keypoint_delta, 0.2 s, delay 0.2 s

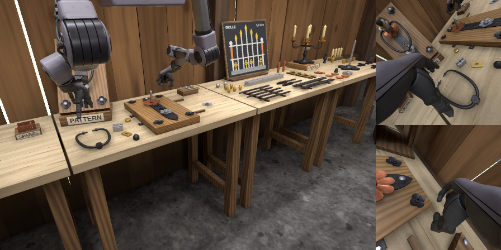R -144 416 1418, -6 100 1, -87 -6 48, 15, tips 16 25 108, 23 67 110, 5 43 74, -11 40 66, -27 37 59. L -422 349 893, 0 100 0, 6 0 -100, 96, tips 15 12 123, 26 -105 124, 5 -106 125, -16 -106 122, -40 -102 103. Base. Camera 1323, -1 43 90, 100 3 0

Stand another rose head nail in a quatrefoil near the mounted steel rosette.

R575494557488499498519499517t500500500i500500500m500500500r500500500l500500500 L500500500499500500499500500 B500500500
